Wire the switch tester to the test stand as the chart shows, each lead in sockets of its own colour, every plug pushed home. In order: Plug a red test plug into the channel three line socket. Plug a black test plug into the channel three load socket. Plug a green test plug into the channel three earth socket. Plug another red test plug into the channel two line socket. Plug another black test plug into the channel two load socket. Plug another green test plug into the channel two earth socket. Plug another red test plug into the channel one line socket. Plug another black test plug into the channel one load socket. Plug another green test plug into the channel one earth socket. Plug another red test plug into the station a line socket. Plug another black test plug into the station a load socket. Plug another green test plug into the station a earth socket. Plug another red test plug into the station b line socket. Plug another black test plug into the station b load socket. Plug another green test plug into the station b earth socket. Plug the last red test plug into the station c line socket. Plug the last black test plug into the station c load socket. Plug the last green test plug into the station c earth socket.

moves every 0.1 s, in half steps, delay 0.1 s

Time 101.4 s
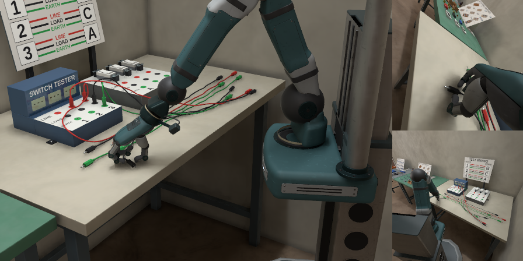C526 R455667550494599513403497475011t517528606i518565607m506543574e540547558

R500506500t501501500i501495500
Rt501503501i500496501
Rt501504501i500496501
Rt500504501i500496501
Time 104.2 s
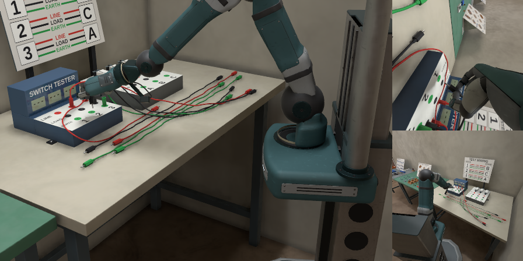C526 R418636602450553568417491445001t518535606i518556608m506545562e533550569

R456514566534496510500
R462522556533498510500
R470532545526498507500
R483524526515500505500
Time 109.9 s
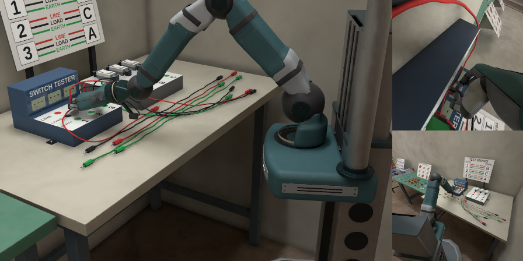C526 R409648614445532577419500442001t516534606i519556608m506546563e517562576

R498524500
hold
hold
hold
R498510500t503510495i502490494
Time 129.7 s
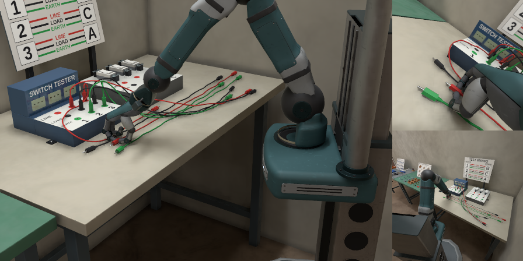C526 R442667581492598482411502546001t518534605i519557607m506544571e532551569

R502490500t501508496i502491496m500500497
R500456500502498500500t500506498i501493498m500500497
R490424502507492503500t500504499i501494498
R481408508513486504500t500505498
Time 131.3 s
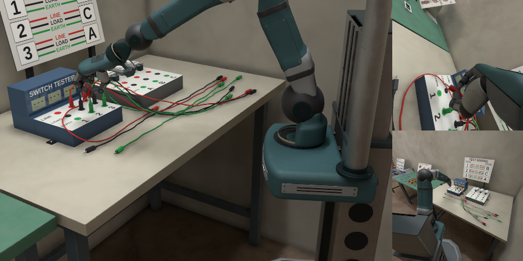C526 R420629593474592530403477489001t518535606i518556609m507545563e538548567

R468492514530482508500t501514493i503486491
R468494514530482506500t502514492i502485490
R467496517530484506500t502515491
R467498517530484508500t502513493i501487492
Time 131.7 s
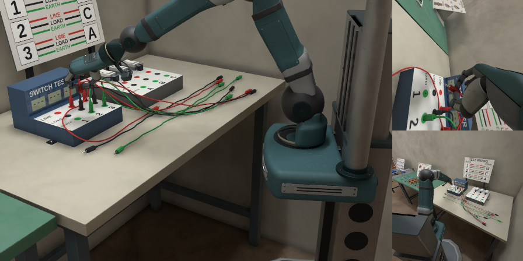C526 R413627597465582546408477470001t517535606i519556609m507545563e534550568

R468500514532484508500t501512494i502488493
R468504514532486508500t501509495i502491494
R467506517532486508500t501508496
R467510517532488506500
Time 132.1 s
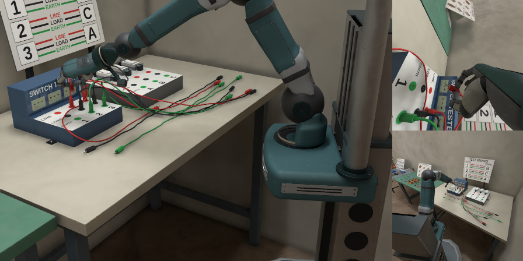C526 R405627601454567559413481454001t518535606i521556609m507545563e528553570

R469514516532488506500
R469518516534488508500i501491495
R467526517534490508500
R467534517534490506500t501510495i502491494
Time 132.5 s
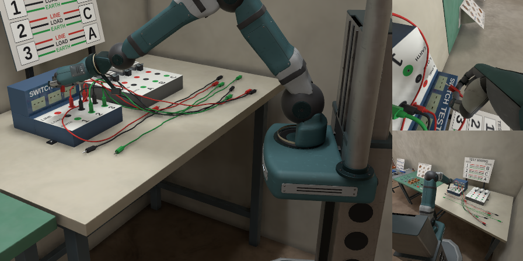C526 R398630605446548569419490443001t518535607i518556609m507545563e521558571

R471542516531492504500t501509496i502492495
R478550512524494506500t501510495i502491494
R487546507513496504500t501509496i502492495
R496524501506498501500
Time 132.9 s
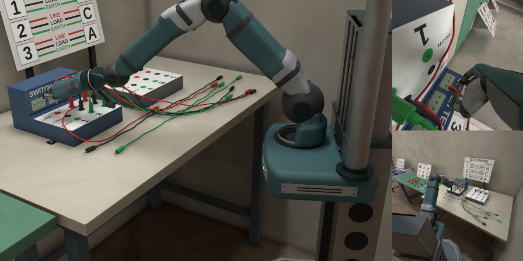C526 R392639609441532574422500438001t518535607i519556609m507545563e512566573

R500504500
Ri501491495
hold
hold
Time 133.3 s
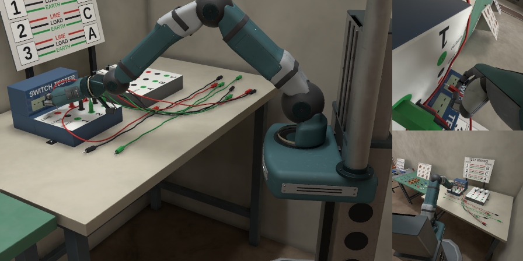C526 R391641609440530574422500437001t518535607i520556609m507545563e512566574

hold
R502506498
R504510497
R504512497
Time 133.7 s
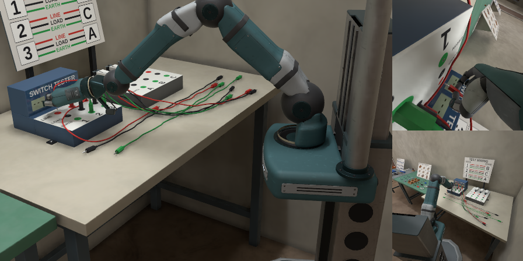C526 R392642608440530574422500437001t518535607i520556609m507545563e512566574

R502512498
R500510500
R500508500
R502506498
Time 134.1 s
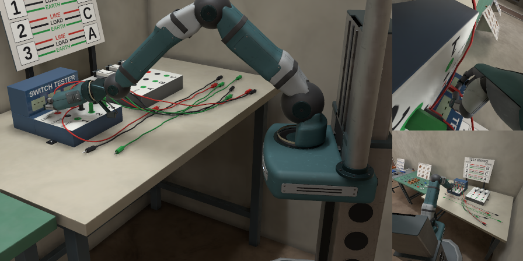C526 R392644608440530574422500437001t518535607i520556609m507545563e511567574

R501506496
R501506496t501510494i501490493
R503508495t502512493i501488492
Rt503514492i502486491
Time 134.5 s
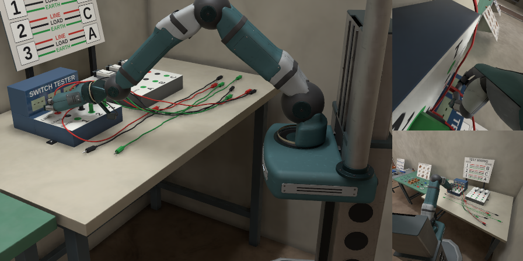C526 R392645608440530574422500437001t517535606i520557609m507545563e511567574

Rt503515491i502485489
Rt503517490i500482487
Rt504518489i502482486
R500502498500500500500i504483487
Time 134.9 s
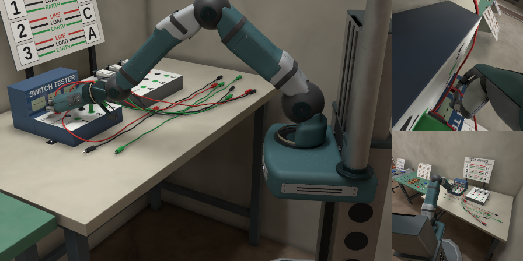C526 R392645607440530574423500437001t516535606i518556609m507545563e510567574

Ri504483488
Rt505519489i504482487
R500510498498500498500t505519488i504481486
R500518500495502497500
R500524500495502497500i504481486
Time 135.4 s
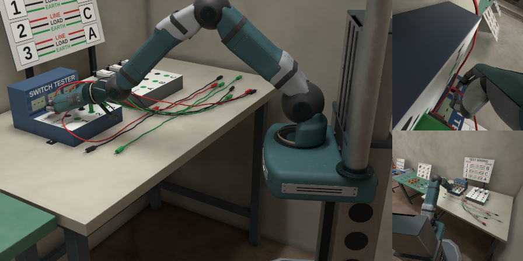C526 R392646607440531574422500437001t516535606i519556609m507545563e510568574

R502524500
R500528500497500496500
R500530500
R500524500t504519488
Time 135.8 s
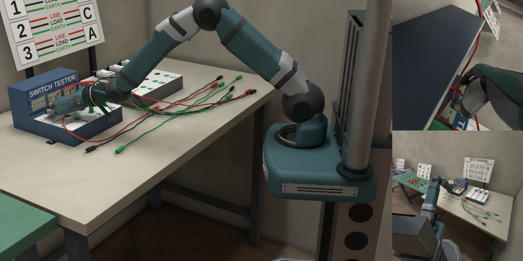C526 R392648607441533573422499437001t515535606i518556609m507545563e509569574

hold
hold
R500522500500500498500
hold
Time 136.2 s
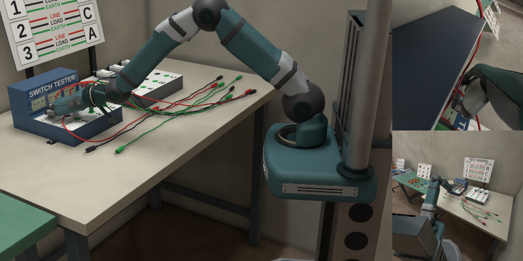C526 R392648607441533573422499437001t514535606i518557609m507545563e509569574

hold
R500510500t505515492i503485490
R500502500t502505498i501494497
R500500500t500499500i500501500
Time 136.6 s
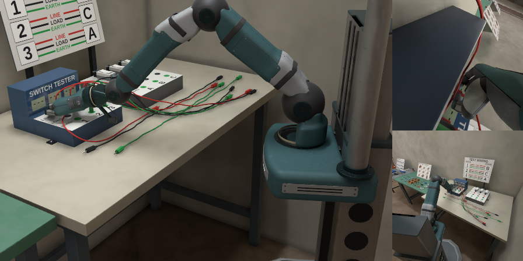C526 R392648607441533573422499437001t514535606i519557609m507545563e510569574

Rt499497500i499503500
R502498498t499495500i499505500
R505496493t500486500i498516498m500499505
R515488483500498500500t503489500i499513498m500498507
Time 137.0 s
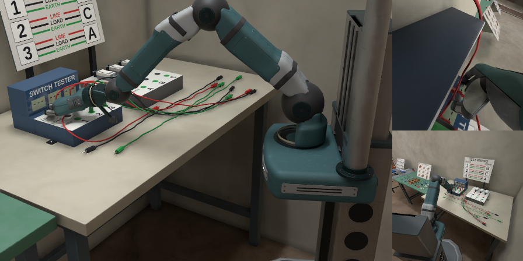C526 R393648607441534573422500437007t513531606i518561609m507545563e510568573

R525482471498496500500t503494501i499508499m500499508
R533468463489498498500m500500506
R539460460478502494500t501501500i500499500m500500505
R537464462470504492500
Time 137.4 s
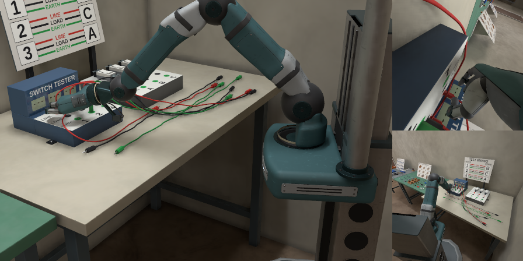C526 R399643600440538570423497436020t516523607i517571608m507544572e518560570

R532478467467508490500t501500500
R527490472465510489500
R526492475467510490500
R524494477467512490500
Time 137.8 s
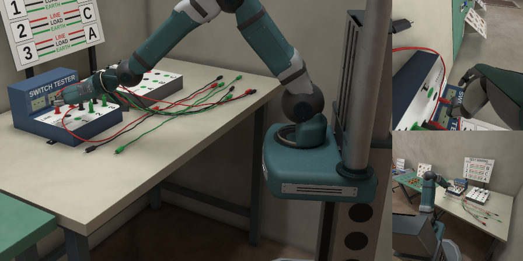C526 R406639592448559561419487443019t517523607i517571608m507543574e526554567

R522498477467512488500
R522500477469512488500
R522502479469514490500
R522504479469516490500
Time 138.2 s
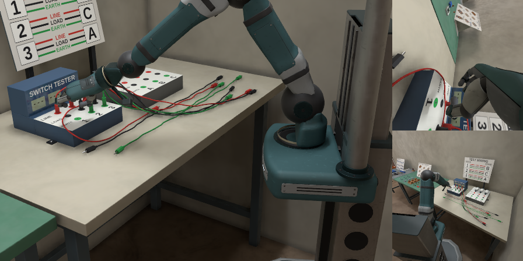C526 R412640587458576550413482455019t517523607i517571608m507543574e530552566

R520506480471516489500
R519508482471516487500
R519508482471518487500
R519510482471518489500
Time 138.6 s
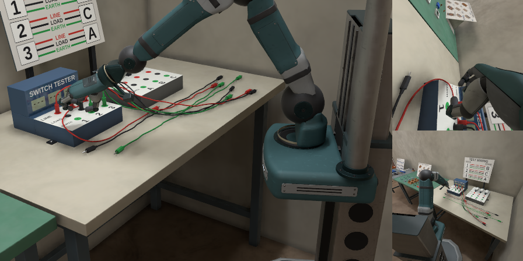C526 R417642582471589535406481471019t517523607i517571608m507543574e532551565

R521512482473520489500
R519516484473520487500
R519518484475520487500
R519522482475522489500
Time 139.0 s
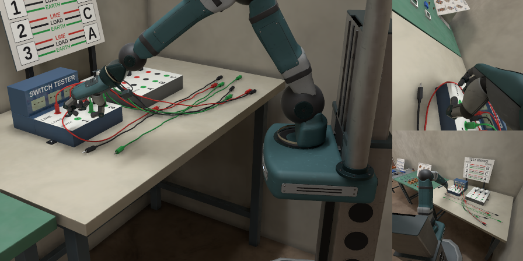C526 R422645578483597519402485489019t517523607i517571608m507543574e532550565

R519524482475522489500
R519530484477522488500
R519538484477522488500
R516550487479522488500
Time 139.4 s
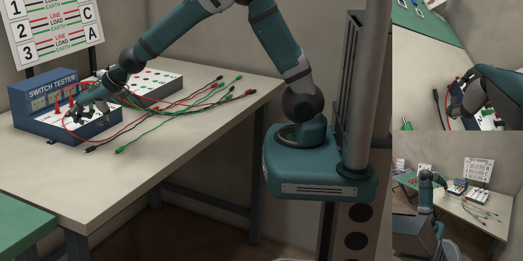C526 R426651573494600503401493508019t517523607i517571608m507543574e531551565

R512558489484518491500
R507540495
R502512498498502498500
hold
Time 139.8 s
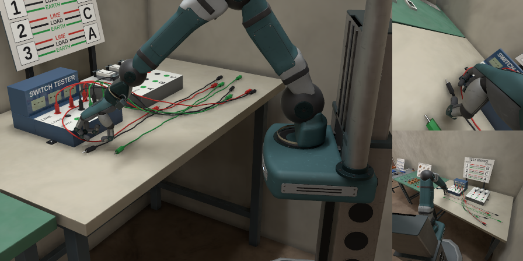C526 R429661571499600494402500519019t517523607i517571608m507543574e527553565

hold
R489512496t501505500i501495500
R482524493500498500500
R485526495i501495500
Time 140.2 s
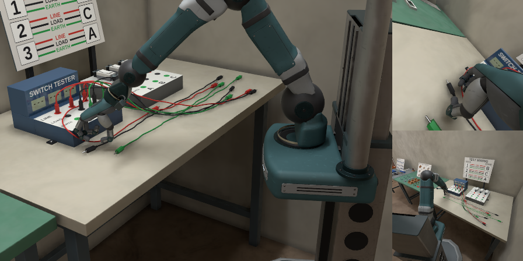C526 R427662570499600494402500519016t517525607i517568608m507543574e524555565

R495520497498502500500i500497500
R504512497492512502500t500502500i500498500
R506506497484522503500
R506502499481526506500t499499499i500499499
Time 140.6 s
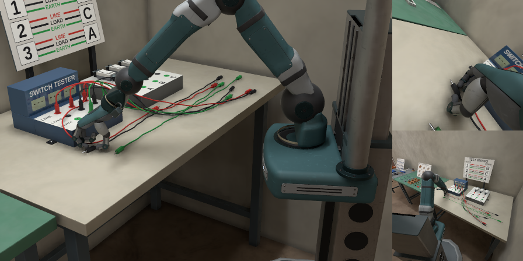C526 R426666569498599489403501524010t518529607i518564608m507543574e523556565

R506502499481528506500t500503498i501495498m500500498
R506502497480528504500t500500499i500499500m499500500
R506500497480524504500t500504499i500497499m500500498
R504500497488514502500t500500501i499502501m500500501
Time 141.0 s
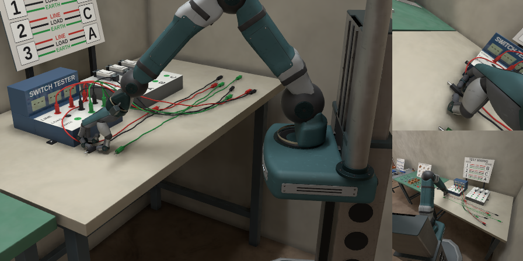C526 R427666568491597475410502543008t517530605i518562607m506543573e524555565

R502500500m500500501
hold
R500500500500500500500
Rt500505500i500496500
R500506500
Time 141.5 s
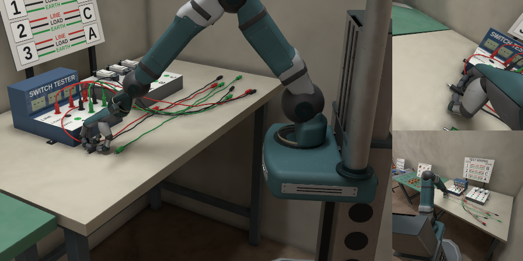C526 R427666568489596473412503547008t517530606i518563607m506543574e524555565

R500512500i500495500
Ri500495500
Rt500500499i500498499
R502508500t501505497i501494497m500500497
